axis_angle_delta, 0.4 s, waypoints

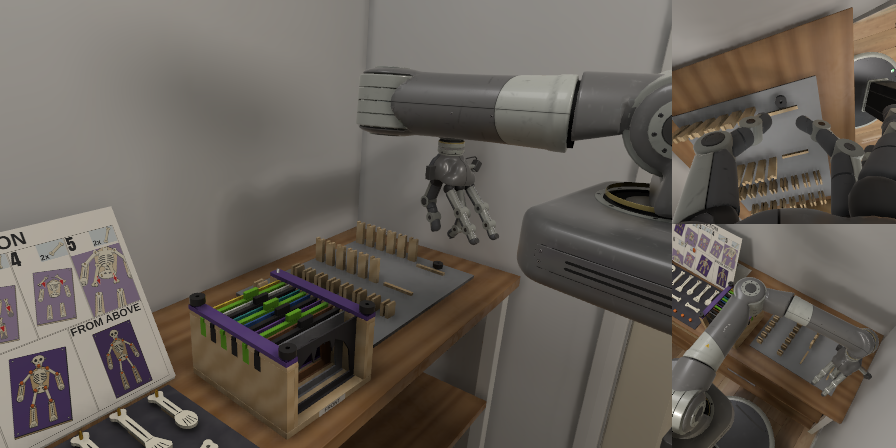R 570 -252 119, -3 1 -100, -99 16 4, 32, tips 0 -29 176, 30 124 157, 0 27 178, -30 124 157. Base. Camera -159 740 559, 70 -62 -35, -65 -76 4

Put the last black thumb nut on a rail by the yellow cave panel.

position: 0.3 0.4 -8.9; rotation: -0.49 -0.52 0.70 0.5; gripper: 3.3; thumb: 0.0 -0.1 -0.1; index: 0.0 0.0 0.0; middle: 0.0 0.0 0.0; ring: 0.0 0.0 -0.1
base: 0.0 0.0 0.0
